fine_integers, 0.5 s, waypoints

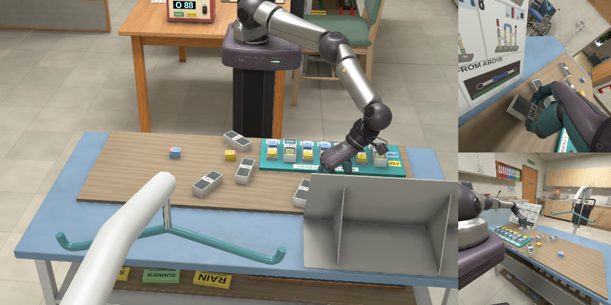R 654 284 55, 0 0 -100, 32 -95 0, 33, tips 15 23 124, 23 71 125, 7 71 125, -10 40 63, -21 39 57. Base. Camera 1992 136 1037, -83 -9 -55, -11 99 0
65414,28385,5453,30987,5135,-7,3318,1527,2252,12388,2324,7071,12503,672,7069,12488,-961,4046,6307,-2074,3899,5662,0,0,0

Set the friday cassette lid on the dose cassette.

62963,27657,10550,29689,10321,1,1847,1825,5583,11202,2133,5282,12009,527,5270,11793,-957,4053,5845,-2058,3966,5313,-1,16,0
